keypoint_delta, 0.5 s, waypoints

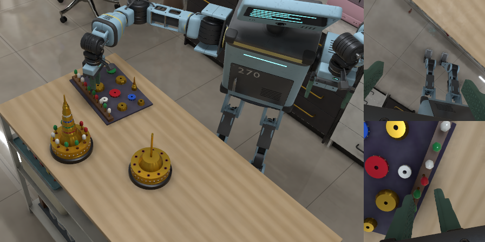R -256 1220 1354, 0 100 -1, -31 -1 -95, 29. L 560 928 1033, 0 100 0, -94 0 34, 110. Base. Camera 1356, 6 72 69, 100 -9 0

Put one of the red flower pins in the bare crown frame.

R502569498500499500500499500 L500500500 B500500500
